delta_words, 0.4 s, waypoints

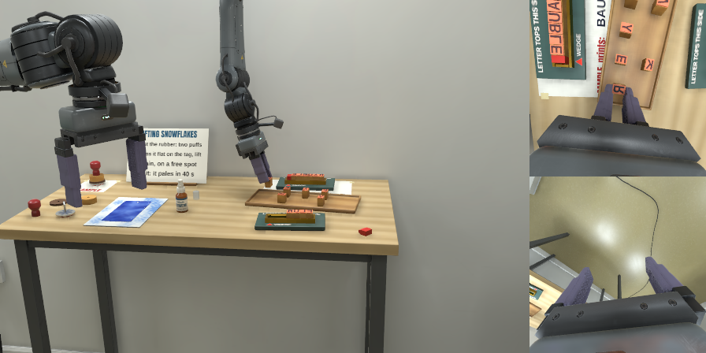R -235 240 772, 1 100 0, -71 1 -70, 94. L -12 448 1510, 31 95 -9, -29 0 -96, 21. Base. Camera 507, -1 28 96, 100 3 0

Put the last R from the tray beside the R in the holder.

R right 0 L right 10 up 28 near 71 ccw 4 close 21 B500500500
